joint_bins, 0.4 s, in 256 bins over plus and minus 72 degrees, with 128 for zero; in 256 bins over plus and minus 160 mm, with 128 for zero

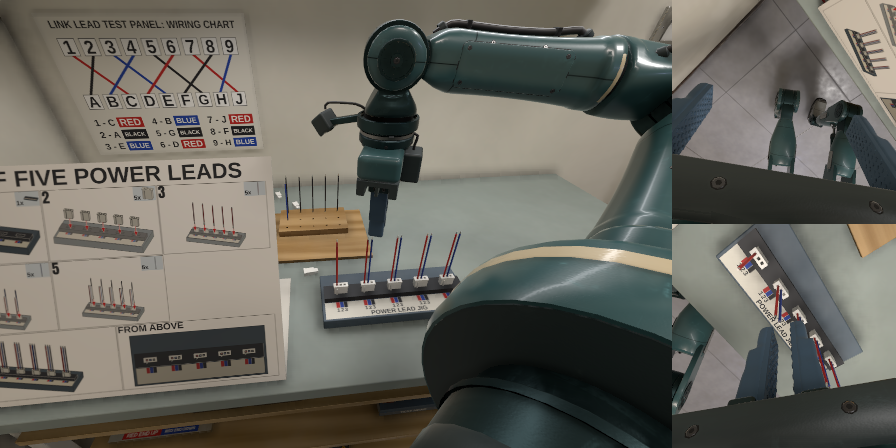R joints 0 109 21 127 118 -94 10, 302 -333 168, 0 0 -100, 53 -85 0, 12. L joints 140 38 -120 85 -53 98 -141, 460 233 269, 0 0 -100, 0 -100 0, 110. Torso joints 260. Base. Head -43 35. Camera 94 -60 405, 60 -55 -58, -68 -73 0

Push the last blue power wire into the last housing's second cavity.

103 150 138 101 135 140 118 29 128 128 128 128 128 128 128 255 128 128 128 128 128 128
